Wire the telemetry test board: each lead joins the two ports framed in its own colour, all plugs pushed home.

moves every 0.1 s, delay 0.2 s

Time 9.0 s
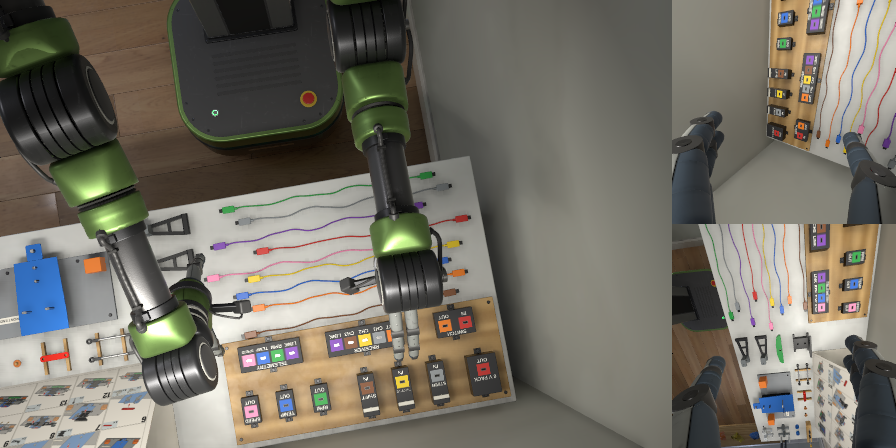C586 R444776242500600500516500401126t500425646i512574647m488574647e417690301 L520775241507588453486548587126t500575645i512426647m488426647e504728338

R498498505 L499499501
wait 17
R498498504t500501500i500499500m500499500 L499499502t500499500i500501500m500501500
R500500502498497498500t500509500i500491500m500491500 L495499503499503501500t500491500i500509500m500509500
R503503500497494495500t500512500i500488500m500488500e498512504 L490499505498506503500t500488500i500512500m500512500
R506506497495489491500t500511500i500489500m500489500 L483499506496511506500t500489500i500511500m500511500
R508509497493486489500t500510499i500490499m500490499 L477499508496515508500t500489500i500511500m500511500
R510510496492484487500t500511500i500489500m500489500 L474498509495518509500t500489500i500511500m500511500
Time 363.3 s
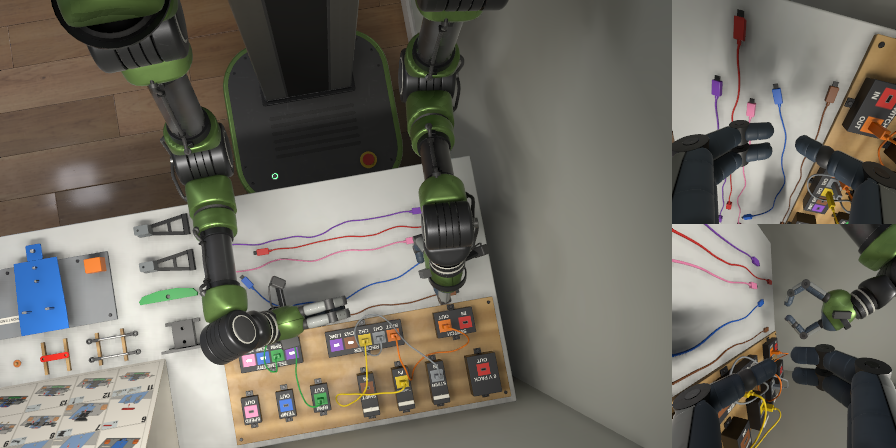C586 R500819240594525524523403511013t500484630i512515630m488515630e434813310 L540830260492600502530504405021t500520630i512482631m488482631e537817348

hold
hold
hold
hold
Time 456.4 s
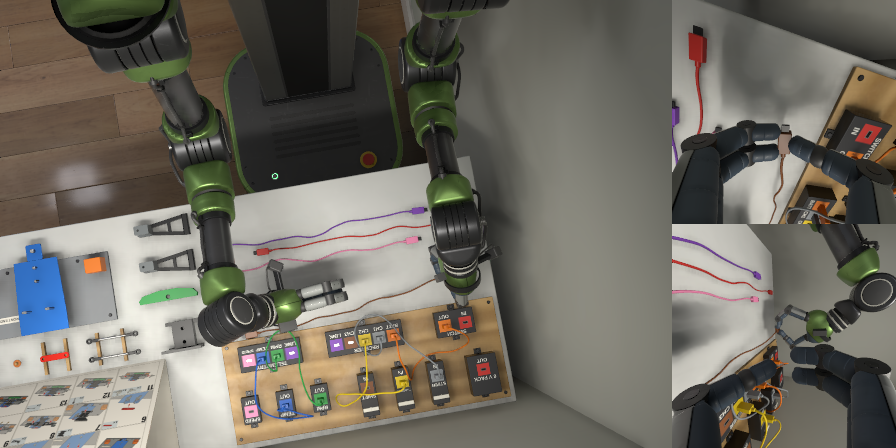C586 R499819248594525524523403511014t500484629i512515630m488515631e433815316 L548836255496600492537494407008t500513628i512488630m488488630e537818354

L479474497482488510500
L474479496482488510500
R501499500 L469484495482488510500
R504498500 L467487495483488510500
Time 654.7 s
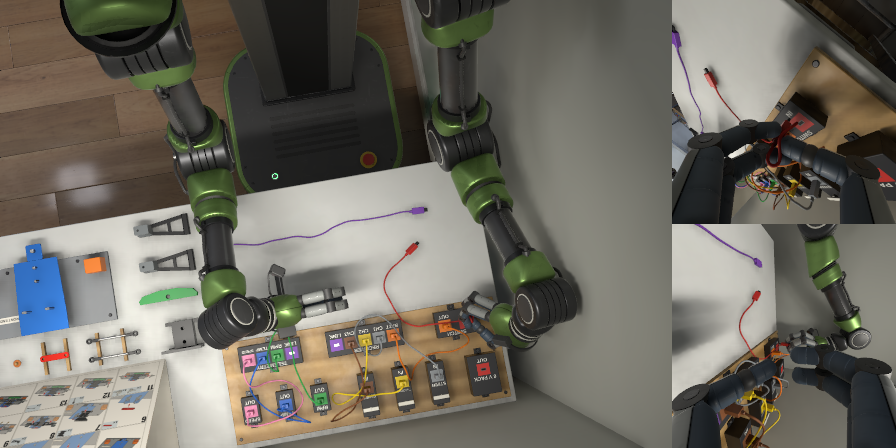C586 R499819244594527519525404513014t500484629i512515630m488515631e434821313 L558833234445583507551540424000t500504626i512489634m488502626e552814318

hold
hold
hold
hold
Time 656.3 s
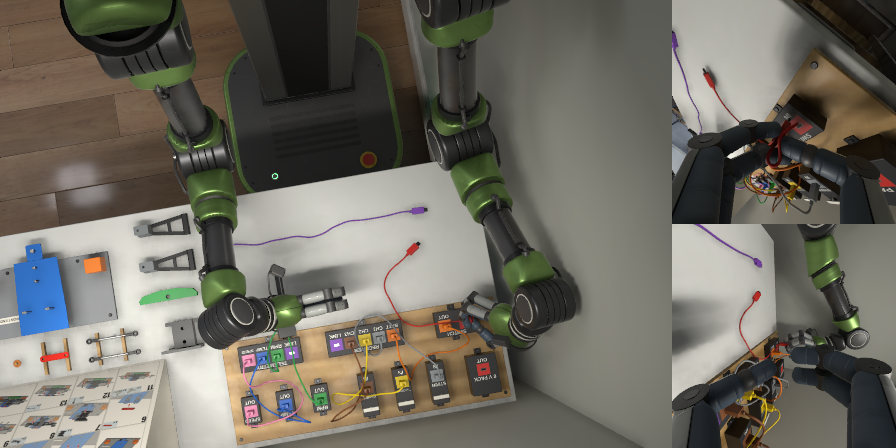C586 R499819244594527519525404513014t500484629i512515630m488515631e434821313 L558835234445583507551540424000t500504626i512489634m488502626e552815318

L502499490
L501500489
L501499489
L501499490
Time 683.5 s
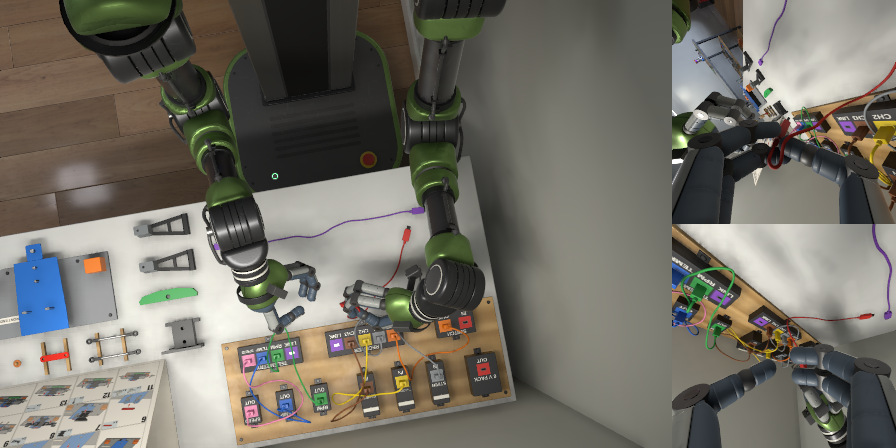C586 R483811242560575473542500591014t500484630i512514630m488514630e430825334 L502814240415552500542568439000t500504627i512489634m488501627e538819324

R512494501516504492500 L517496506489510490500
R508496501511503494500 L512497504493507493500
R504498501506501497500 L506498503496504496500
hold
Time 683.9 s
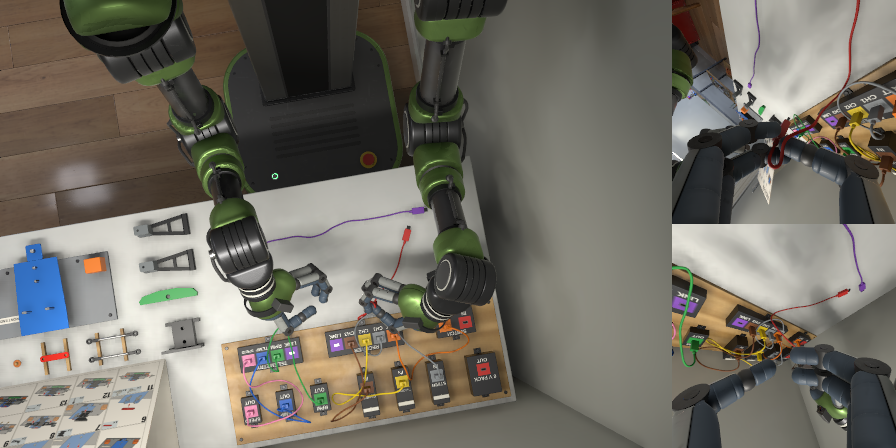C586 R489809242568572486545474586014t500484630i512514630m488514630e434823323 L509813242423564503540552424000t500504627i512489634m488501627e539818324

hold
L500500501
hold
hold
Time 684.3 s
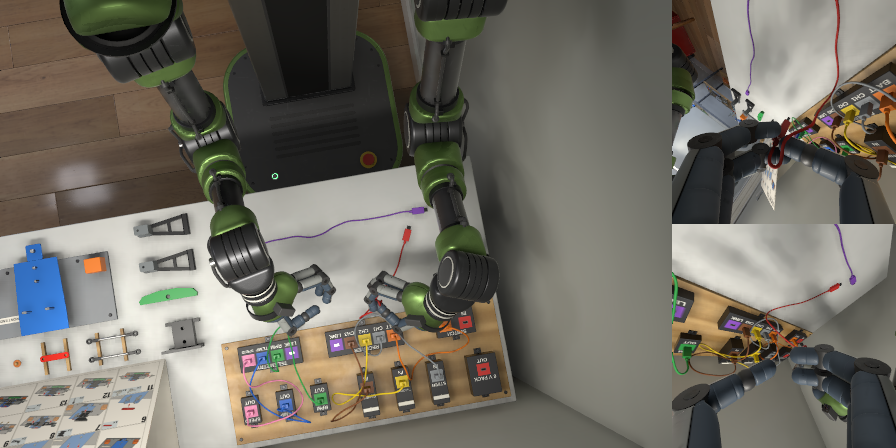C586 R490809242570571489545468584014t500484630i512514630m488514630e435823321 L511813242426567504539548421000t500504627i512489634m488501627e540818324

hold
R500498501 L500498501
R500492501e500493499 L500492501e500493499
R500484501e500484499 L500484501e500484499
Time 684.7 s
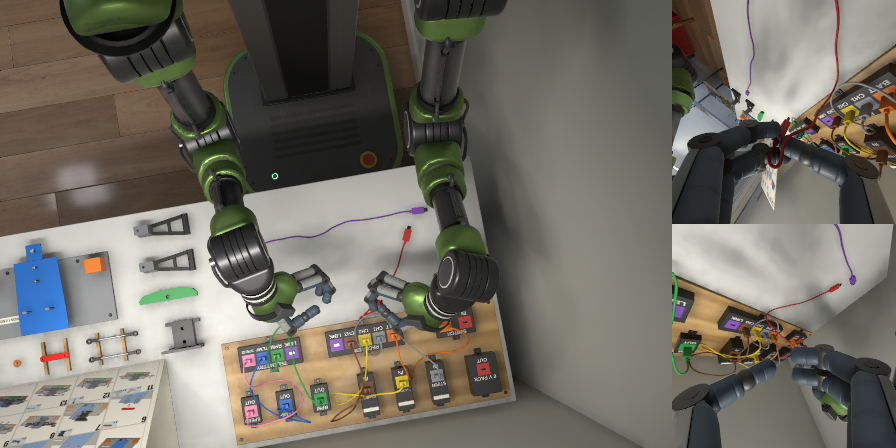C586 R490809242569571490545469584014t500484630i512514630m488514630e435823321 L511813242426567504539548421000t500504627i512489634m488501627e540818324

R499475501e500476499 L499475501e500476499
R499468501e501472496 L499468501e500472497
R499467501e502472496 L499467501e500471497
R500468501e501472496 L500468501e500472497
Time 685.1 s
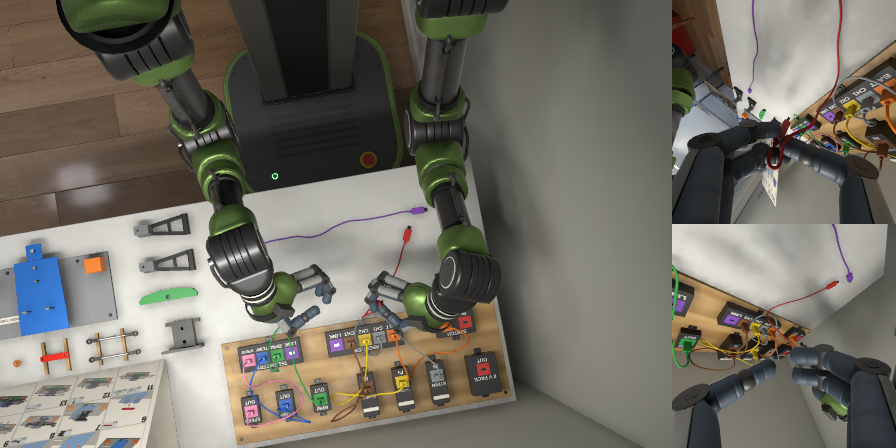C586 R490804242569571490545469584014t500484630i512514630m488514630e435819321 L511809242426567504539548421000t500504627i512489634m488501627e540814324

R500471501e501473498 L500471501e500473499
R500473501e500473499 L500473501e500473499
R500474501e500473500 L500474501e500473500
R500475501e500473501 L500475501e500473501
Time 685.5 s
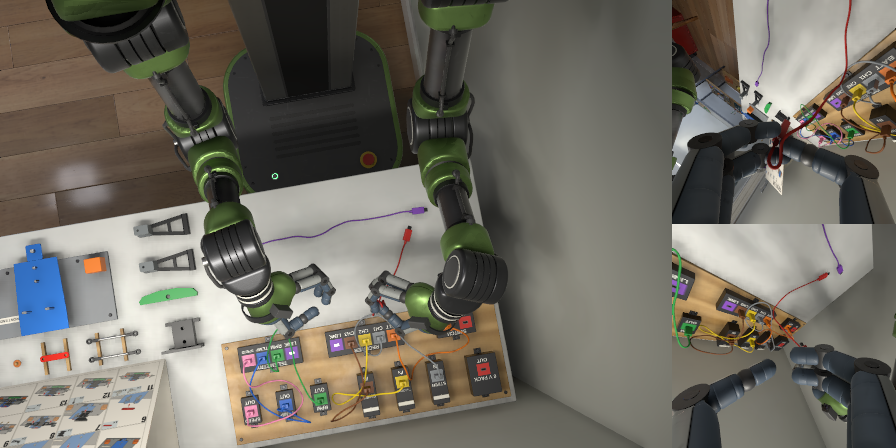C586 R490794242569571489545469584014t500484630i512514630m488514630e436809320 L511798242426567504539548421000t500504627i512489634m488501627e540805323

R500479501e498474504 L500478501e500474503
R500486501e498481504 L500486501e500481503
hold
hold
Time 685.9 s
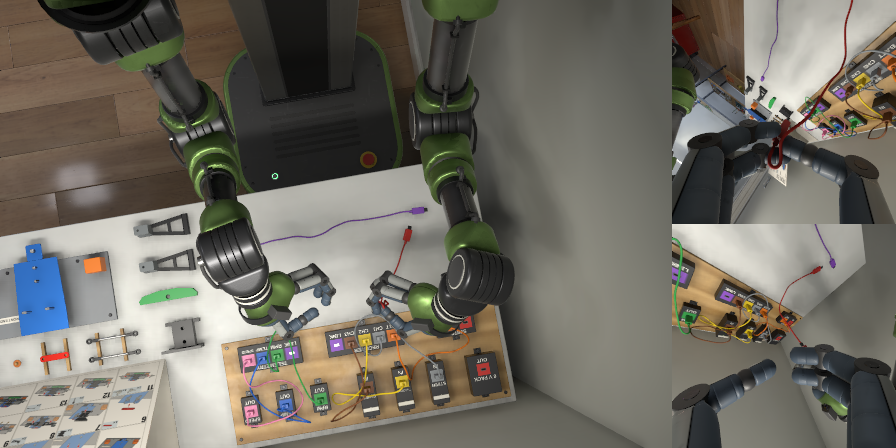C586 R490785242569571490545469584014t500484630i512514630m488514630e436800320 L511790242426567504539548421000t500504627i512489634m488501627e540796323

hold
hold
L501498501
L510496502
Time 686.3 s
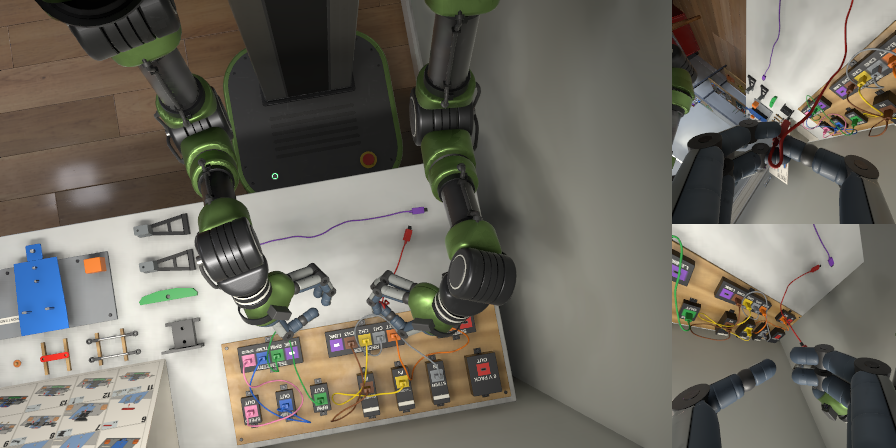C586 R490784242569571490545469584014t500484630i512514630m488514630e435798321 L511788242426567504539548421000t500504627i512489634m488501627e540793324

L523494503500500499500
L540492504500500497500
L554491506501500496500
L560494508501499493500
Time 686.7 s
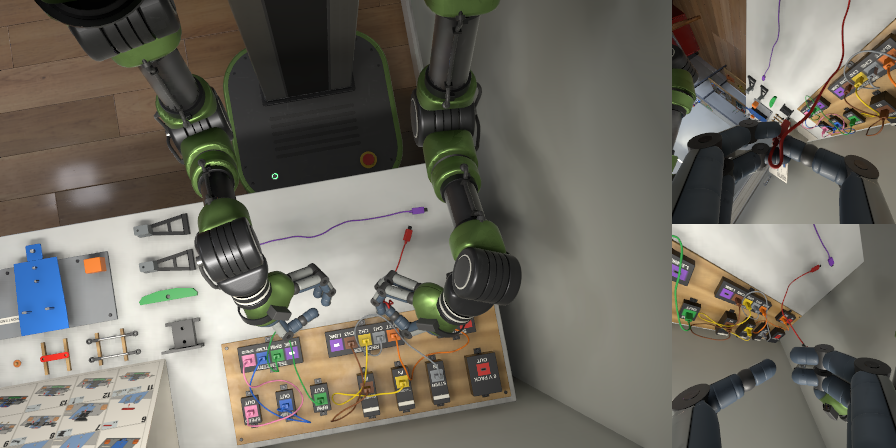C586 R490784242569571489545469584014t500484630i512514630m488514630e435798321 L514788243426567504539548421000t500504627i512489634m488501627e541793323

L560500510502500490500
L556510513502500486500t500489492i500518489m500504498
R499499502 L553517516503500482500t500486490i500520487m500506497
L550521517504500480500t500484487i500522485m500507495
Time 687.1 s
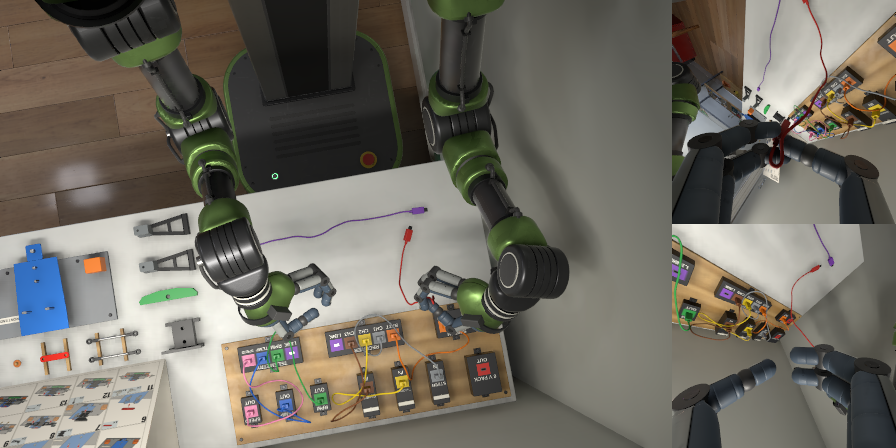C586 R490784242569571489545469584014t500484630i512514630m488514630e435798321 L533786245431572504543546422000t500504627i512489634m488501627e547792321

L548521518504500478500t500482485i500524483m500509494
L545519518504500478500t500480483i500526481m500510493
L540515516503500479500t500479480i500528479m500511492
L529510512503500485500m500511492
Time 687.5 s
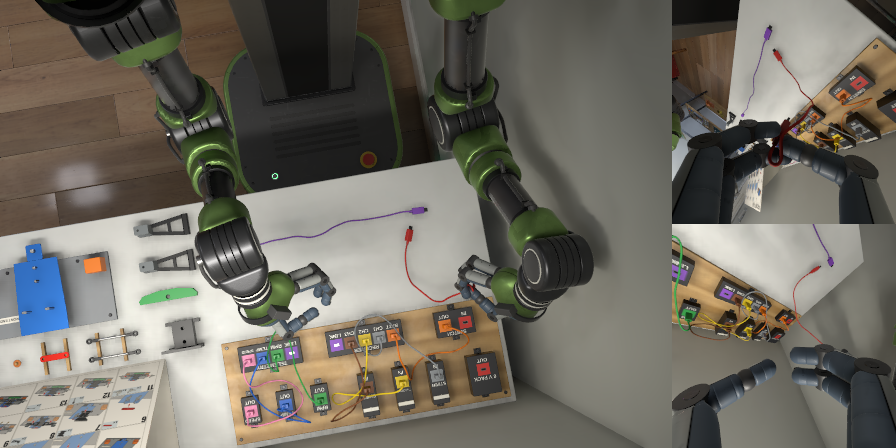C586 R490784243569571489545469584014t500484630i512514630m488514630e435798321 L551793250447585507552539424000t500504627i512488634m488502626e549792323

L517506508502500490500
Lt500481483i500527481m500508494
Lt500484487i500524484m500506496
L500499501t500487490i500521486m500503498
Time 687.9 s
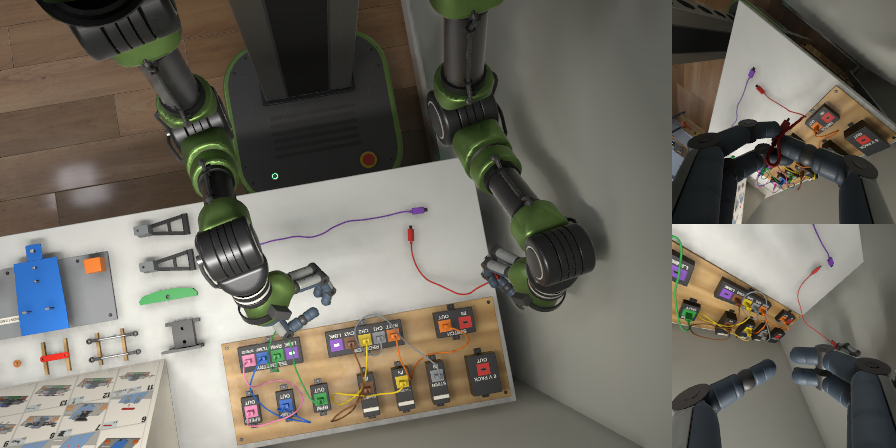C586 R490784243569571489545469584014t500484630i512514630m488514630e435798321 L563797255464593510559531425000t500503626i512488634m488504625e549793326

Lt500490494i500518489m500501500
Lm500501500
hold
hold
